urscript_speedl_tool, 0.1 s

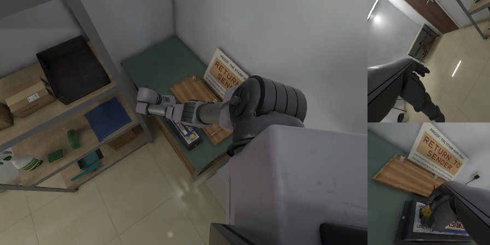R -83 889 502, 4 100 1, 97 -4 25, 29, tips 15 25 124, 23 70 126, 5 69 125, -11 40 66, -27 37 60. L -150 817 -324, -3 94 -34, 96 12 25, 96, tips 15 12 123, 26 -105 124, 5 -106 125, -16 -106 122, -40 -102 103. Base. Head -83 66. Camera 1750, 0 91 41, 100 0 0

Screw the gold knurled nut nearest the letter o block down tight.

speedl(in_tool([0.003, -0.001, -0.021, -0.02, 0.07, -2.14]), a=5) # right
rq_move(175) # right
set_thumb([0.000, 0.000, 0.000]) # right
set_index([0.000, 0.000, 0.000]) # right
set_middle([0.000, 0.000, 0.000]) # right
set_ring([0.000, 0.000, 0.000]) # right
set_little([0.000, 0.000, 0.000]) # right
speedl(in_tool([0.000, 0.000, 0.000, 0.00, 0.00, 0.00]), a=5) # left
rq_move(0) # left
set_thumb([0.000, 0.000, 0.000]) # left
set_index([0.000, 0.000, 0.000]) # left
set_middle([0.000, 0.000, 0.000]) # left
set_ring([0.000, 0.000, 0.000]) # left
set_little([0.000, 0.000, 0.000]) # left
set_base([0.000, 0.000, 0.00])
set_head([0.00, 0.00])
